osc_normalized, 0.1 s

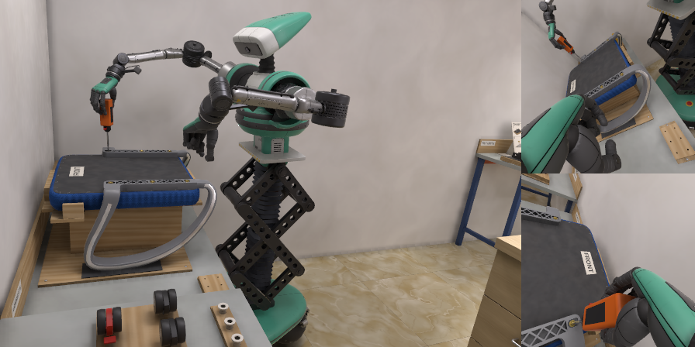R 599 -250 437, -2 -1 -100, 69 73 -2, 35, tips 2 16 123, 21 63 125, 5 69 125, -13 63 122, -27 63 110. L 365 446 437, 1 0 -100, -16 99 -1, 13, tips 17 -27 106, 17 -66 107, 6 -43 74, -10 -41 65, -21 -39 59. Base. Camera 622 1466 739, -37 -88 -30, -93 36 10

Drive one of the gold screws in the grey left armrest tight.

[0.000, 0.000, 0.013, 0.000, 0.000, 0.031, 0.58, 0.008, 0.006, 0.000, 0.000, 0.000, 0.000, 0.000, 0.000, 0.000, 0.000, 0.000, 0.000, 0.000, 0.000, 0.000, 0.000, 0.000, 0.000, 0.000, 0.000, 0.000, 0.73, 0.000, 0.000, 0.000, 0.000, 0.000, 0.000, 0.000, 0.000, 0.000, 0.000, 0.000, 0.000, 0.000, 0.000, 0.000, 0.000, 0.000, 0.000]
